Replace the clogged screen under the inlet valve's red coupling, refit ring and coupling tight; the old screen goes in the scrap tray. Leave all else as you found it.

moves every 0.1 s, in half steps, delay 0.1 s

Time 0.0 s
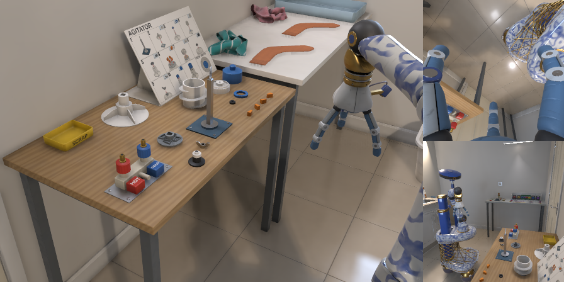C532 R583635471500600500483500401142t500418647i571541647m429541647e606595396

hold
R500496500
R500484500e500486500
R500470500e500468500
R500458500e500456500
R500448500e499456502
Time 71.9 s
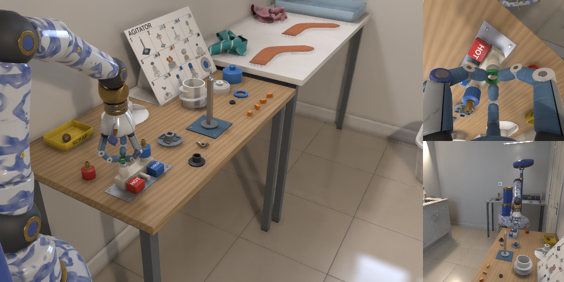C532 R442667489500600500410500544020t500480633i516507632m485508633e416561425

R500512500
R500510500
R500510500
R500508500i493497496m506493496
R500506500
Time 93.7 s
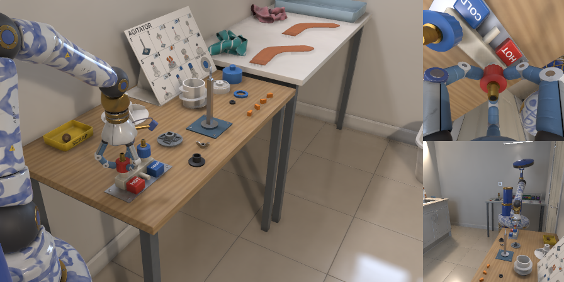C532 R442672489500600500480500402036t500474632i522513633m477513633e405564433

R500500500499450499500t500498500i502501499m499501499
R501500499499420499500t500495500i504502499m496503499
R500500500500398500500i504502500m496503500
R500500500500388500500
R500500500500386497500
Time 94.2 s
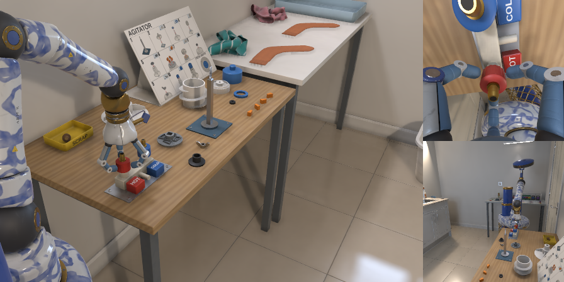C532 R443673489500600500551500414046t500469632i527515632m473516632e409563431

R500500500500384497500t500499501
R500498500499386499500
R501498499497386500500
R500500500499386501500
R500500500500386500500
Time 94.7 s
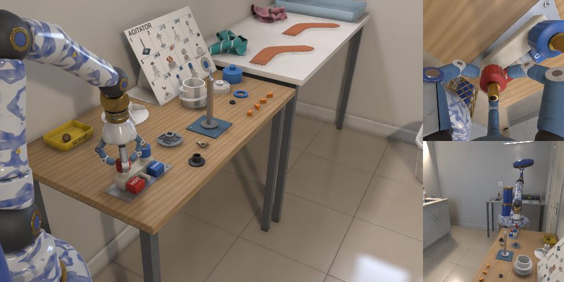C532 R443672489500600500600500500047t500468633i527516632m472516632e412563430

R500500500499386499500
R500498500499384499500
R500500500499384499500
R500500500500386500500
R500500500500386500500
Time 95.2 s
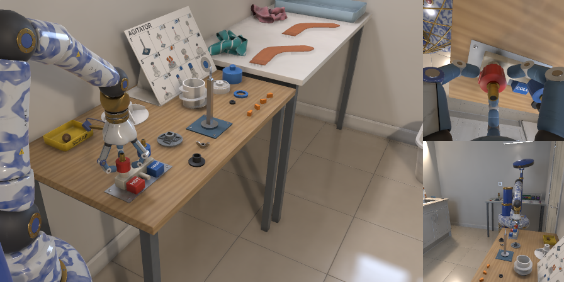C532 R442672489500600500551500586047t500468633i527516632m472516632e415562428

R500498500499386499500
R500498500499386499500
R500500500499386499500
R500500500499386499500
R500500500499386499500
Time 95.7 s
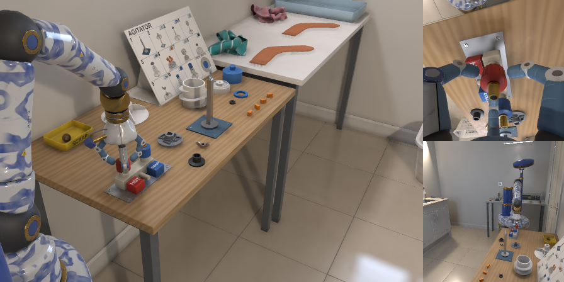C532 R442672489500600500443500582047t500468633i527516632m472516632e417562427

R500500500499386499500
R500500500499384499500
R500500500499384499500
R500500500499386499500
R500500500499386499500
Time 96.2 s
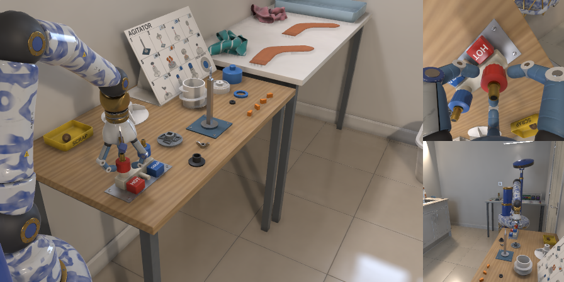C532 R443672489501600500400501503047t500468633i527516632m472516632e419562427

R499498501500386500500
R500498500500386500500
R500500500499386499500
R500500500499392499500
R500500500500430500500
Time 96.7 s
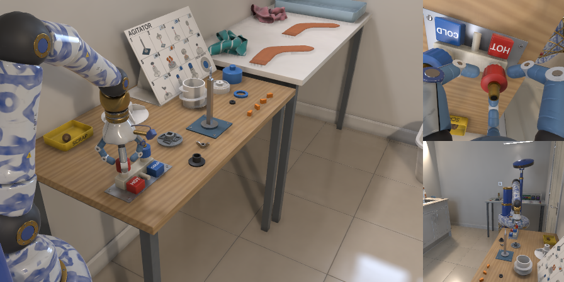C532 R442672489500600500445500416047t500468633i527516632m472516632e422562426

R500500500500474500500
hold
hold
R499498499500502500500t500502500i498499501m502499501
R499498499500504500500t500504500i496498501m504497501
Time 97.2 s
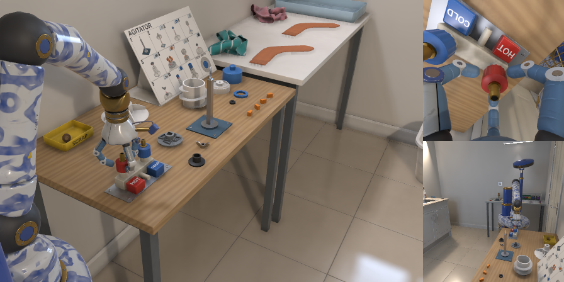C532 R442672489500600500455500411046t500469633i527515633m473516633e422562426

R500500500500504500500
R501500499500508500500i495497500m505497500
R500500500500526500500t500506500i495497500m505497500
R500500500500550500500i495497500m505497500
R500500500501580501500i500500499m500500499
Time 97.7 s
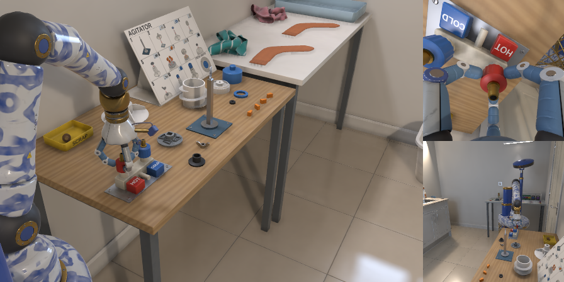C532 R442672489500600500438500421035t500475633i523512634m478513634e421562426

R500500500501602501500t500501498i495498497m505497497
R500500500501612501500t500506495i487494492m512493492
R500500500500614500500t500511493i481490488m518489488
R500500500500614500500t500512493i480490487m518489487
R501498501501616501500i481490488
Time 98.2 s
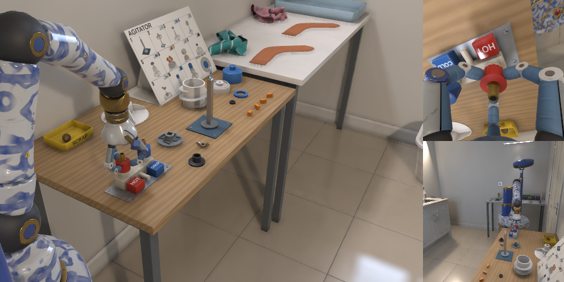C532 R442672489501600500400501507033t500475632i522512632m479512632e419562427

R501498501501616501500
R500498500501614501500
R500498500501614501500m517489488
R500498500501614501500
R501498501501616501500
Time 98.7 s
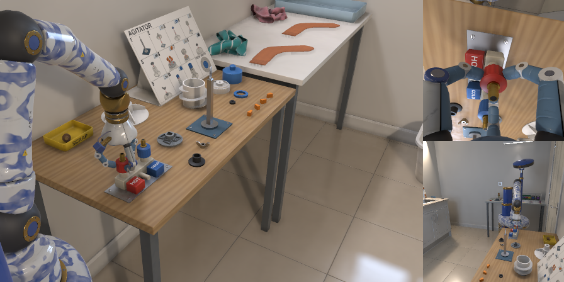C532 R442673489500600500456500590033t500475632i522511632m479512632e417562428

R501500501501616501500
R500500500501614501500
R500498500501614501500
R500498500501616501500
R500500500501616501500
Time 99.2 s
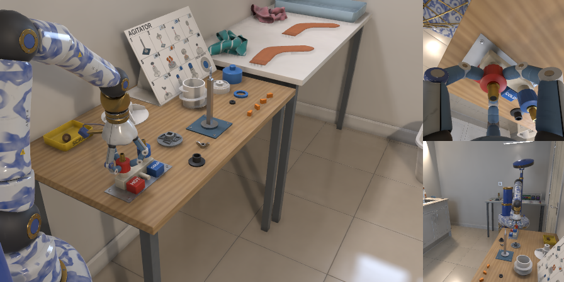C532 R442673489500600499555501584033t500475632i521511632m479512632e415562429

R500500500503614500500
R500500500503614500500
R500500500500616500500
R500500500500616500500
R500500500501614501500
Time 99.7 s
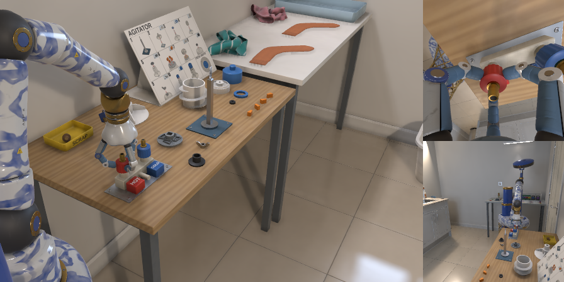C532 R442673489500600499600500495033t500475632i521511632m479512632e412563430

R500500500501614501500
R500500500500614500500
R500500500500614500500
R500500500500616500500
R500500500500616500500
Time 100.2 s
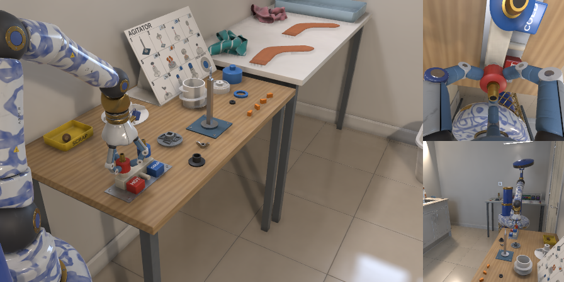C532 R442673489500600500547500412033t500475632i521511632m479512632e408563432

R501500501500614500500
R501500501501606499500
R501500501501570499500
hold
hold
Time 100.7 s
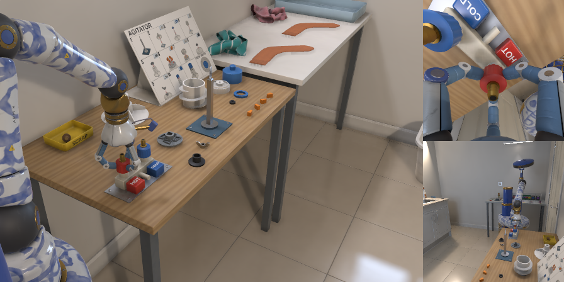C532 R442673489500600500476500403033t500475632i521511632m479512632e405564433

hold
R501498501500498500500t500506497i490495495m510495495
R501498501500496500500t500499500i499500500m501500500
R499500501500494500500i501500500m499500500
R499500501500490500500t500498500i501501500m499500500
R500500500500472500500t500498500i501501500m499501500
R500500500500450500500t500497500i502501500m498501500
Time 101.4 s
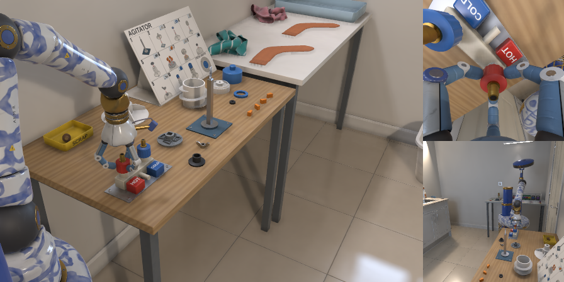C532 R442673489500600500482500402037t500473632i523513633m477512633e405564433

R500500500500422500500t500495500i505503499m495504499
R500500500499398499500
R500500500499388499500i503502500m497502500
R500500500499386499500
R500498500500386500500
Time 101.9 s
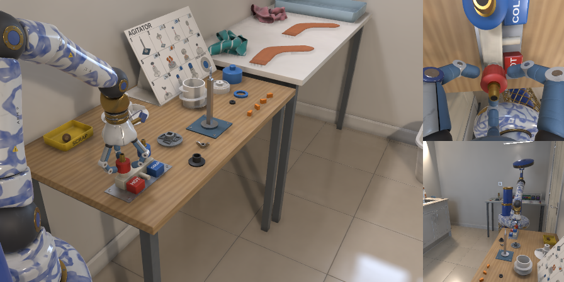C532 R442673489500600500559500419047t500468632i528516633m472516632e409563431

R501498499500386500500
R501500499500386500500i499500500
R500500500499384499500
R500500500499386499500
R500498500499386499500
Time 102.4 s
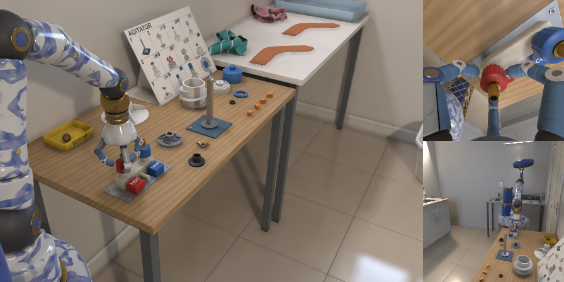C532 R442673489500600500599500510047t500468632i527516633m472516633e412562430

R500500500500386500500
R501500501500384500500
R501500501499384499500
R500498500499386499500
R500498500499386499500
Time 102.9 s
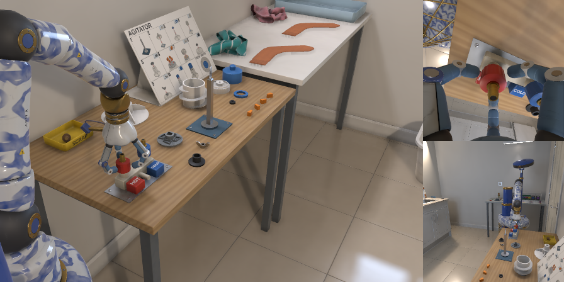C532 R442673489500600500541500591047t500468632i527516633m472516633e415562429

R500500500500386500500
R500500500500386500500
R501500499499386499500
R500500500499384499500
R500500500499384499500
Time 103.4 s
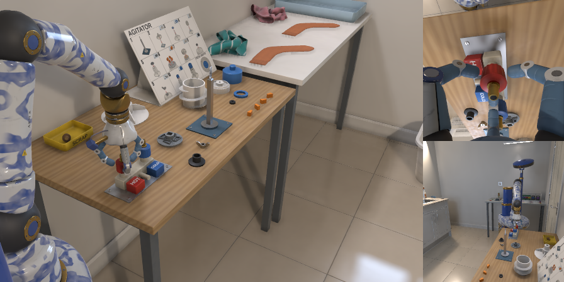C532 R442673489500600500443500582047t500468632i527516633m472516633e418562428

R500498500499386499500
R500498500499386499500
R500500500500386500500
R500500500500386500500
R499500499499386499500
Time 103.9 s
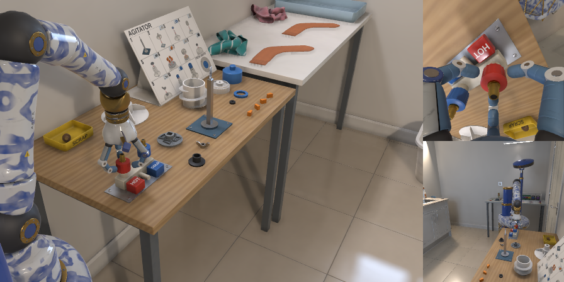C532 R442673489500600500402500482047t500468632i527516633m472516633e420562427

R499500499499386499500
R500500500499384499500
R501500499500392500500
R500500500500432500500
R500498500500474500500
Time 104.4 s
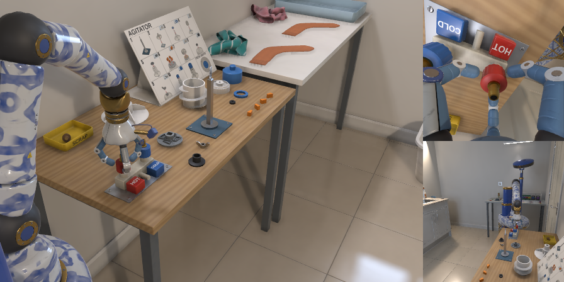C532 R442673489500600500451500413047t500468632i527516633m472516633e422562426

hold
hold
Rt500502501i497498500m503499500
R500500500500504500500t500504501i496497500m505498500
R500500500500506500500t500504500i496497500
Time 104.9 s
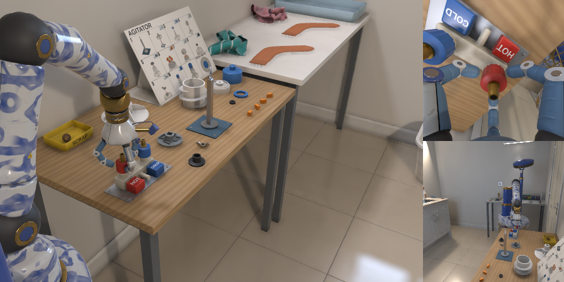C532 R442672489500600500454500411043t500470633i525515633m474515633e422562426

R500500500500508500500i495497500m504497500
R500500500500526500500t500506500i495498500m504497500
R500500500500548500500i499500500m500499500
R500500500501576501500
R499500501501594501500t500502498i493497496m506496496
